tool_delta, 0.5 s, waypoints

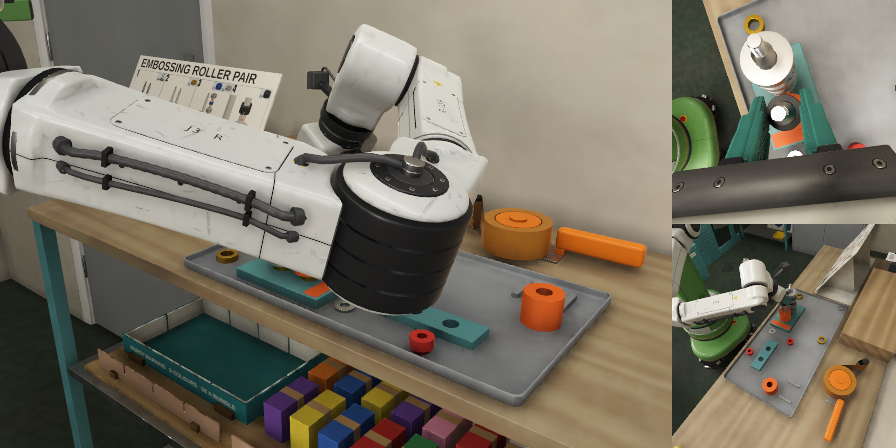R -37 290 841, -36 84 41, 76 1 65, 32. Camera 432, 0 37 93, 100 0 0

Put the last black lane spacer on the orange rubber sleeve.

R475500539499501500514
